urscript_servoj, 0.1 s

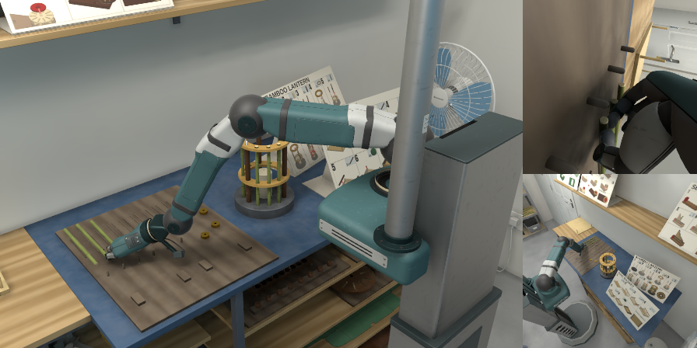R joints -39 77 75 -34 -66, 641 440 866, 80 -6 -60, 8 100 0, 0, tips 17 36 106, 19 55 108, 6 44 69. Torso joints 778. Base. Camera -541 906 1764, 67 -56 -48, -65 -76 -2
servoj([-0.6811, 1.3471, 1.3120, -0.5903, -1.1435])
rq_move(255)
set_thumb([0.017, 0.036, 0.106])
set_index([0.019, 0.055, 0.108])
set_middle([0.006, 0.044, 0.069])
set_torso([0.778])
set_base([0.000, 0.000, 0.0000])

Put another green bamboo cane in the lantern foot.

servoj([-0.6891, 1.3337, 1.3486, -0.6135, -1.1423])
set_thumb([0.020, 0.052, 0.096])
set_index([0.022, 0.040, 0.098])
set_middle([0.006, 0.044, 0.066])
set_base([0.000, 0.000, 0.0002])
